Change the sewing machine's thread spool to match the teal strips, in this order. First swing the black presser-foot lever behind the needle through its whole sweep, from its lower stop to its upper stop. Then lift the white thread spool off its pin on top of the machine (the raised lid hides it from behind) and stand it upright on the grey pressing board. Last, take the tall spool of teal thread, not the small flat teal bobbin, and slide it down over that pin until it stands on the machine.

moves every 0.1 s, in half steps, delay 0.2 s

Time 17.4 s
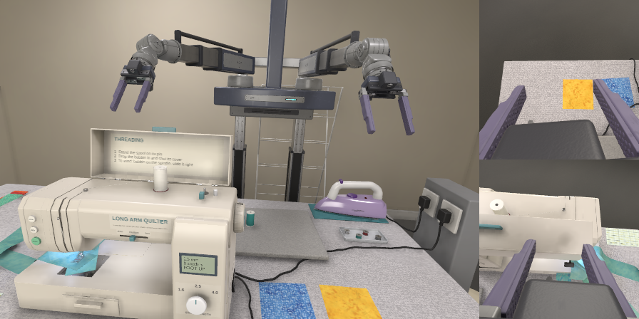C515 R433516423491571430401500513055e450471489 L590520403500579438400500499080e590471467

R576500422502506499500
R574510423508508499500
R568520426516508497500
R560534436524506494500
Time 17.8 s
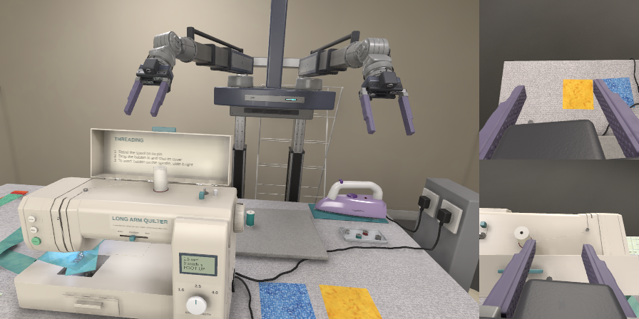C515 R447516409488572432401500517055e464471473 L590520403500579438400500499080e590471467

R546542450532504493500
R526544469536502493500
R513540484538500493500
R505536496539500490500
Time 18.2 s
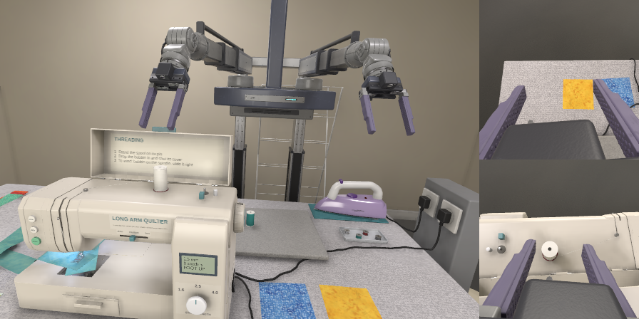C515 R459525395489586450402499521055e471471451 L590520403500579439400500499080e590471467

R503528501537500491500
R501524502537500491500
R501518502537500491500
R500510500534500492500
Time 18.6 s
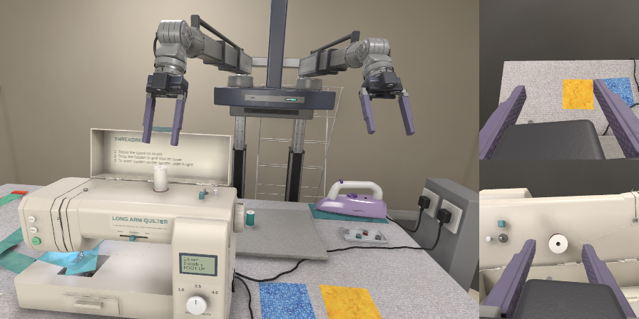C515 R459531394494596472402500521055e468471435 L590520403500579439400500499080e590471467

R500504500530500494500
R501500502522500495500
R501498502516500497500
R501496502508500499500
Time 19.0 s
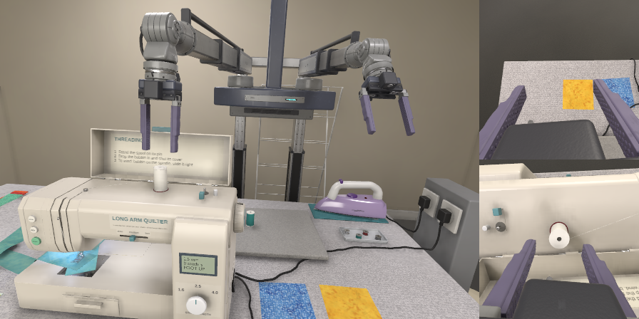C515 R459534394499600495402500521055e465471421 L590520403500579438400500499080e590471467

R501496502
hold
hold
L501498502
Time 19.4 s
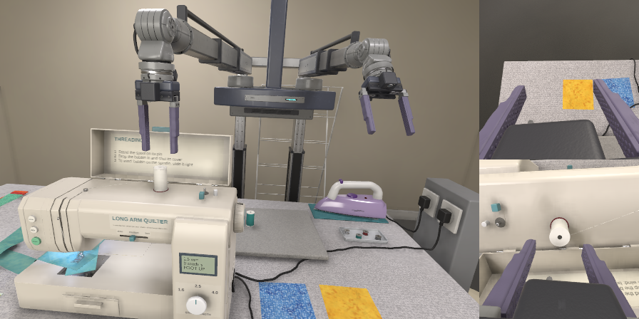C515 R460534394500600500402500521055e465471419 L590520403500579438400500499080e590471467

R501506502e499508498 L501506502e500508500
R501522502e499526498 L501522502e500526500
R501540502e499540498 L501540502e501540497
R500552500e499546498 L501552502e500546494
R500558500e499548498 L501558502e501548491
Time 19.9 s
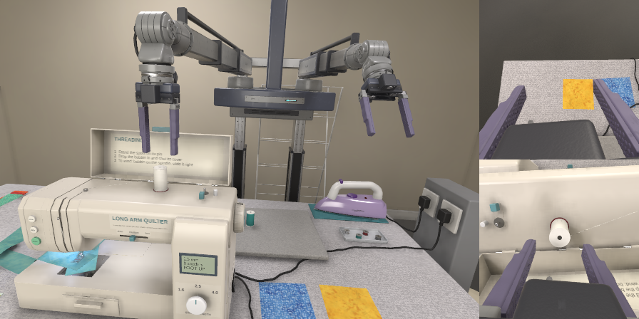C515 R460537394500600500402500521055e465475419 L590524403500579438400500499080e590475467

R501556502e499546498 L501554502e500546494
R499552503e500546500 L501548502e500546500
R499542503e500546500 L499538503e499546507
R501524502e499526498 Le500526506
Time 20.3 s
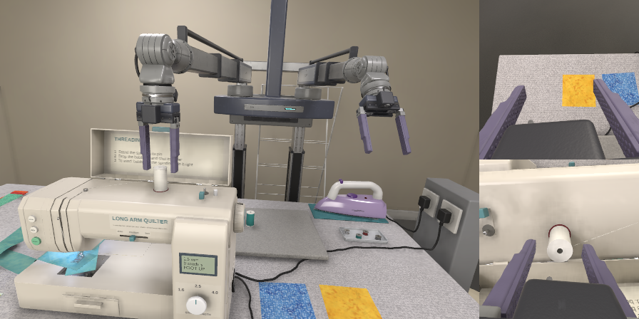C515 R460547394500600500402500521055e465486419 L591535403500580440400500499080e590486466

Re500508500
hold
hold
L501498502
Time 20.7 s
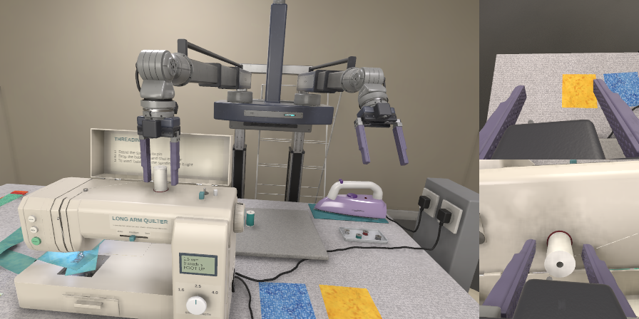C515 R460552394500600500402500521055e465489419 L590538403500579438400500499080e590489467

hold
R498498501
R498496501500500500471
R498496501
